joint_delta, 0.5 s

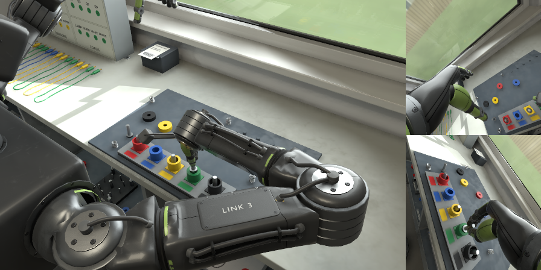R joints 98 47 -102 131 57 -56 55, 405 -74 98, 5 1 -100, 76 65 4, 2, tips 15 36 124, 23 51 125, 7 56 125, -10 43 56, -22 42 51. L joints 111 19 -56 84 70 -115 55, 490 84 425, 0 0 -100, -100 0 0, 96, tips 15 12 123, 21 -106 124, 4 -106 125, -13 -107 122, -28 -104 102. Torso joints 397. Base. Camera -62 -485 709, 59 48 -65, 61 -79 -2

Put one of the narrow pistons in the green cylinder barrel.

R490501497500487502503498t499506498i499498499m500494497r500499500l501499501 B500500500
